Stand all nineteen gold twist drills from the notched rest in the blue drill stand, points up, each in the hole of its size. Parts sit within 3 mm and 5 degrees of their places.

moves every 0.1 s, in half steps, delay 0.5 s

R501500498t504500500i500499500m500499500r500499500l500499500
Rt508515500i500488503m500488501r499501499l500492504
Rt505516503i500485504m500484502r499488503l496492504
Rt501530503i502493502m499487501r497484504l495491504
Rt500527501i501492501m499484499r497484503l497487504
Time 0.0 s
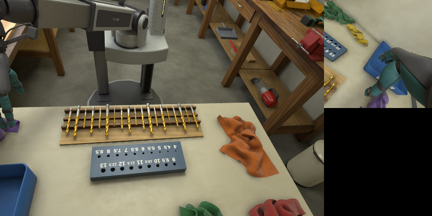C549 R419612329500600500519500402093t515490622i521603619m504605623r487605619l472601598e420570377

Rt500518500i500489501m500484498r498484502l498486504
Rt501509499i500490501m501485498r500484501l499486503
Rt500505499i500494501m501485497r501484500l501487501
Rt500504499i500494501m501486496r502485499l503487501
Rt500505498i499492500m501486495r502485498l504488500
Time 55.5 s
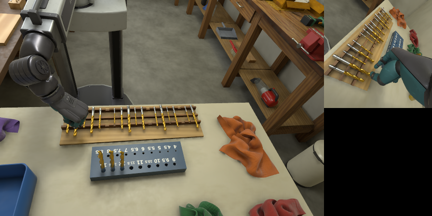C549 R443651347481598494598519504000t522534622i521562623m506529574r491526581l483528571e425590370

R499502497502500501500
R499500497
hold
R500506500
R501514503
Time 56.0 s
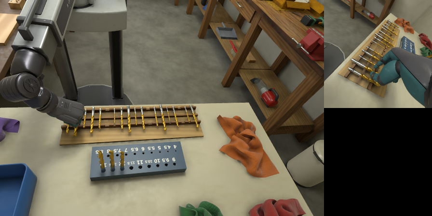C549 R440657355486598516598512515000t522534622i521562623m506529574r491526581l483528571e421598363

R501522503503500499500
R500528500
R500526500
R500516500
hold
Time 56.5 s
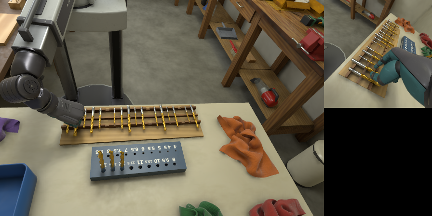C549 R440657355485598516598512515000t522534622i521562623m506529574r491526581l483528571e421598363

R499502497
hold
hold
R500502500
hold
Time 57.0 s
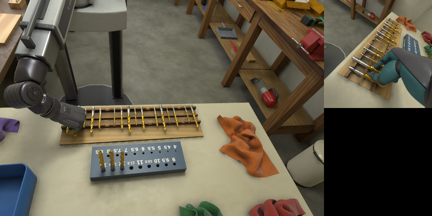C549 R441663356486597517598512515000t522534622i521562623m506529574r491526581l483528571e421603363

hold
R499502497
hold
hold
hold
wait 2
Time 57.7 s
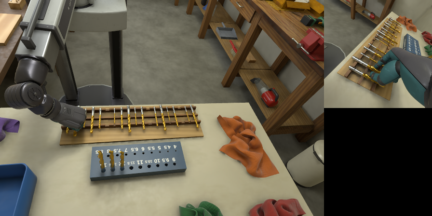C549 R441663356486597517598512515000t522534622i521562623m506529574r491526581l483528571e421604363

hold
hold
Rt500504500i500494499
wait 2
Rt499504500i500495499
Rt499506499i500493498
Rt499508498i500491498
Rt500510497i500490497
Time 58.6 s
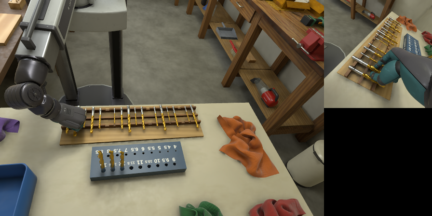C549 R441663356486597517598512515000t522535622i521561623m506529574r491526581l483528571e421604362

Rt500511496
Rt501512495i499490497
hold
hold
hold
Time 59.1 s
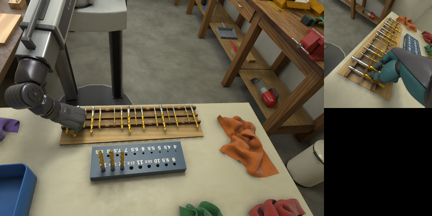C549 R441663356486597517598512515000t521536623i521558622m506529574r491526581l483528571e421604362

R501498498
R501496498
R501492498
R498484499
R498478499
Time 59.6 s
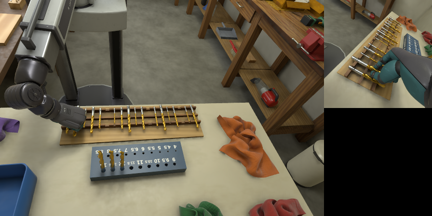C549 R441663356486597517598512515000t521537623i522558622m506529574r491526581l483528571e421604362

R498474499
R501474498
R501482498
hold
hold
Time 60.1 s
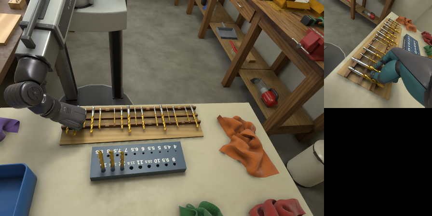C549 R441662356486597517598512515000t521537623i522558622m506529574r491526581l483528571e421602362

hold
R502490494490504503500
R509480488479506505500
R526470478469510507500
R545468466465510508500
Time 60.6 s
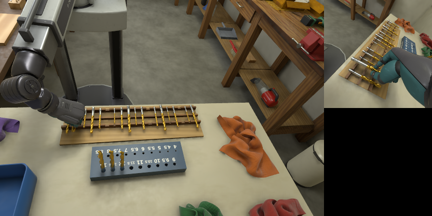C549 R441657356486597517598512515000t521537623i522558622m506529574r491526581l483528571e421598363

R557470458463512507500
R563474454461512506500
R568476451460512508500
R569478454460512508500
R570480456460510508500
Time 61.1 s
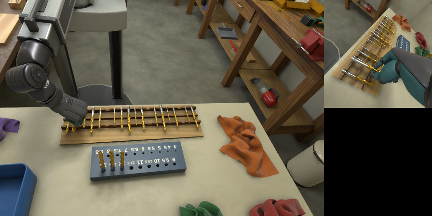C549 R444652352482598502598517508000t521537623i522558622m506529574r491526581l483528571e424594368

R572482459460510508500
R571484461460512508500
R570484463461512506500
R569484466461510506500
R567486470460510508500
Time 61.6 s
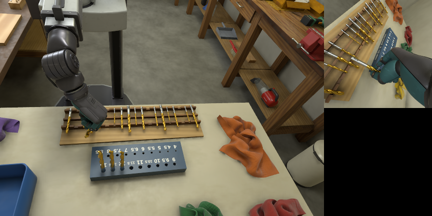C549 R461646339473592472596525490000t521537623i522558622m506529574r491526581l483528571e440587375

R564488473458512508500
R559490475460512508500
R557492475460510508500
R553494473460510508500
R548494471460510508500
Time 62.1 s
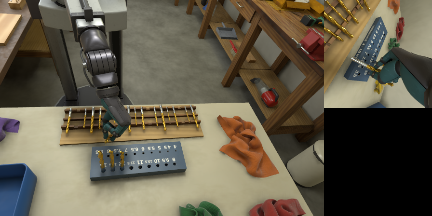C549 R477642330464578449593526474000t521537623i522558622m506529574r491526581l483528571e459588382

R541498471460510508500
R528502472460510508500
R516506476462512509500
R505506482467510507500
R500504489474506505500
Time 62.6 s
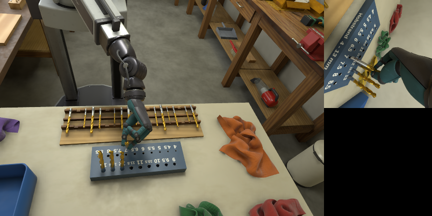C549 R493638322451550429587520454000t521537623i522558622m506529574r491526581l483528571e477596387

R497502497486502503500
hold
hold
R497500497
hold
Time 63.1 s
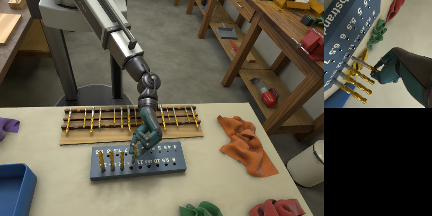C549 R498638316442522422581509442000t521537623i522558622m506529574r491526581l483528571e489610388

hold
hold
R497500497
hold
hold
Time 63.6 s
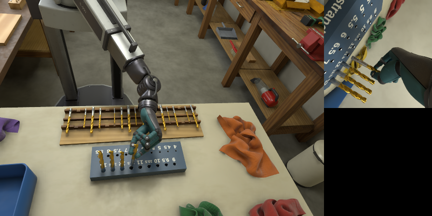C549 R498638316441518421581507441000t521537623i522558622m506529574r491526581l483528571e490613388

hold
R494502498499500497500
R491506496496500494500
R491512496496502494500
R493516495496502494500
R497516497496500494500
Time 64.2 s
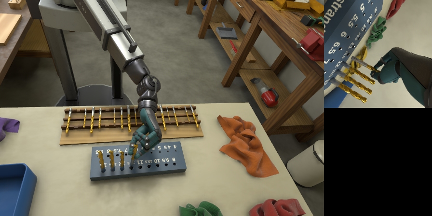C549 R497638315441519421581507441000t521537623i522558622m506529574r491526581l483528571e490613388

R498514499
R498510499
R499506497
hold
hold
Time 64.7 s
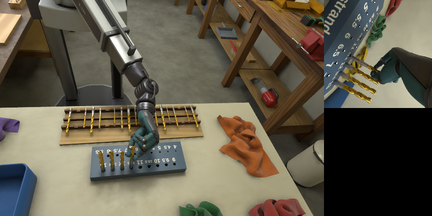C549 R496640315441519421580502440000t521537623i522558622m506529574r491526581l483528571e488616388

R498500499
hold
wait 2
R499506497499500502500
R499514497497500501500
R500520500497500501500
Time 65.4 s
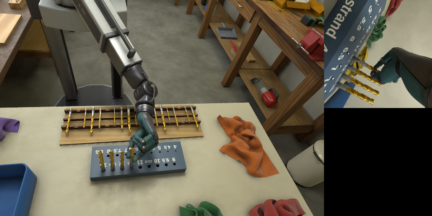C549 R496642315442519421581501441000t521537623i522558622m506529574r491526581l483528571e488618388

R500520500
R498516499
R498510499
hold
R498502499
hold
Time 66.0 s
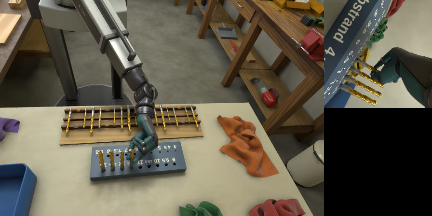C549 R496645315442517421581501441000t521537623i522558622m506529574r491526581l483528571e488621388

hold
R499500497t502495500i500503501
Rt504491500i500505501
Rt505489499i500507501
Rt502495500i500504501
Rt498502500i500499500
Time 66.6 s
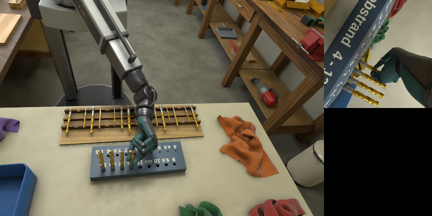C549 R496647315442517421581501441000t522537623i522558622m506529574r491526581l483528571e489623388

Rt496506500
Rt497506500
hold
Rt499502500
hold
